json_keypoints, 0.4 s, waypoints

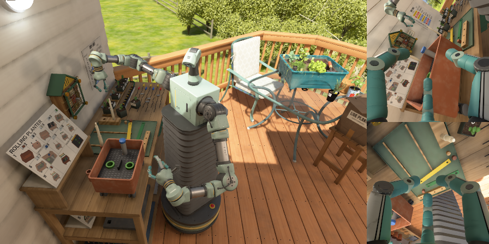R 393 -594 1198, 0 2 -100, -99 15 0, 32, tips 0 -23 146, 21 12 147, -21 12 147. L 390 154 1077, -11 -99 0, -86 10 -50, 67, tips 0 42 146, 36 -21 147, -36 -21 146. Base. Camera 752 900 1999, -47 -64 -61, -81 58 1
{"right": {"points": [393.0, -596.2, 1317.7, 418.5, -597.7, 1197.6, 367.3, -589.7, 1197.9], "thumb": [0.0, -23.4, 146.2], "index": [21.0, 12.2, 146.7], "middle": [-20.8, 11.8, 146.5]}, "left": {"points": [404.0, 273.1, 1076.7, 352.7, 158.3, 1054.5, 427.7, 149.6, 1098.6], "thumb": [0.0, 41.7, 146.3], "index": [36.4, -21.1, 146.9], "middle": [-35.8, -20.6, 146.0]}, "base": [0.0, 0.0, 0.000]}

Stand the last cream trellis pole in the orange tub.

{"right": {"points": [354.1, -670.5, 1257.1, 379.5, -673.3, 1137.0, 328.5, -665.3, 1137.1], "thumb": [0.0, -23.5, 146.1], "index": [21.2, 12.2, 146.6], "middle": [-20.9, 11.8, 146.5]}, "left": {"points": [404.0, 273.0, 1076.7, 352.7, 158.2, 1054.5, 427.7, 149.5, 1098.6], "index": [36.3, -21.0, 147.0], "middle": [-36.2, -20.7, 146.1]}, "base": [0.0, 0.1, 0.000]}
